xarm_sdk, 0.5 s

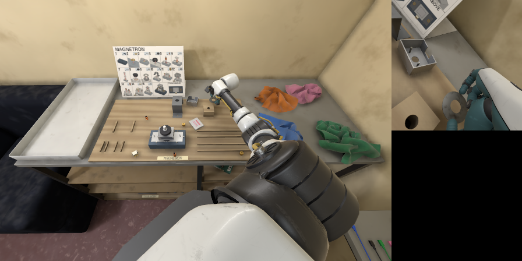R 501 -587 57, 1 -1 -100, 93 -36 2, 30, tips 16 16 108, 16 76 108, 6 44 66, -10 41 59, -21 40 53. Base. Head -41 53. Camera 48 -55 677, 45 -39 -80, -65 -76 0
arm.set_servo_cartesian([501.4, -586.8, 57.2, 179.1, 0.3, 68.9])
arm.set_gripper_position(261)
arm.move_thumb(15.8, 15.6, 108.0)
arm.move_index(16.1, 76.4, 107.7)
arm.move_middle(6.3, 43.8, 66.3)
arm.move_ring(-9.6, 40.6, 58.7)
arm.move_little(-21.2, 39.9, 53.4)
base.move(0.0, 0.0, 0.0)
head.move(-40.7, 53.1)

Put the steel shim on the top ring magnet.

arm.set_servo_cartesian([489.1, -469.0, 97.3, 179.2, -0.1, 84.7])
arm.set_gripper_position(128)
arm.move_thumb(16.1, 23.2, 106.3)
arm.move_index(17.2, 68.3, 105.1)
arm.move_middle(6.3, 44.8, 62.3)
arm.move_ring(-10.6, 42.2, 56.5)
arm.move_little(-21.4, 41.3, 51.4)
base.move(-0.1, 0.2, 0.0)
head.move(-40.6, 53.1)
